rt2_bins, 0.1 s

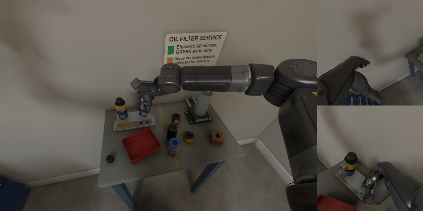R 538 -43 905, -7 24 -97, 97 25 -1, 23, tips 17 20 106, 17 73 108, 6 44 74, -10 39 64, -22 40 57. L 468 369 1188, 0 0 -100, -100 0 0, 96, tips 15 12 123, 21 -106 124, 4 -106 125, -13 -107 122, -28 -104 102. Base. Head -12 38. Camera 135 -17 1307, 69 -17 -70, -21 -98 3

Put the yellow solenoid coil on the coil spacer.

0 127 127 140 128 128 128 193 128 128 128 128 128 128 128 128 128 128 128 128 128 128 128 128 128 128 128 128 128 0 128 128 128 128 128 128 128 128 128 128 128 128 128 128 128 128 128 128 128 128
